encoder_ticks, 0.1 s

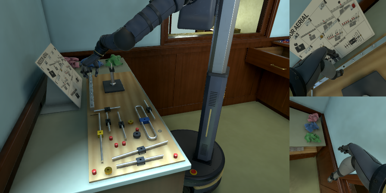R joints 15 121 -20 117 103 -40 21, 449 -442 1222, 0 0 -100, 100 0 0, 96, tips 15 -12 123, 21 106 124, 4 106 125, -13 107 122, -28 104 102. L joints 42 44 -65 91 19 -76 87, 571 298 884, -1 0 -100, -80 -60 0, 34, tips 15 -22 124, 24 -72 126, 6 -71 125, -10 -40 66, -21 -39 59. Torso joints 825. Base. Camera -166 1139 1298, 37 -80 -46, -91 -42 -1
2216,3421,1826,3375,3218,1595,2292,96,15,-12,123,21,106,124,4,106,125,-13,107,122,-28,104,102,2526,2545,1310,3080,2269,1186,3042,34,15,-22,124,24,-72,126,6,-71,125,-10,-40,66,-21,-39,59,825,0,0,2048

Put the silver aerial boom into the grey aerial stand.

2217,3421,1825,3375,3219,1595,2291,96,15,-12,123,21,106,124,4,106,125,-13,107,122,-28,104,102,2499,2529,1311,3014,2245,1228,3067,35,15,-21,124,24,-72,125,6,-71,125,-10,-40,67,-21,-39,60,824,0,0,2048
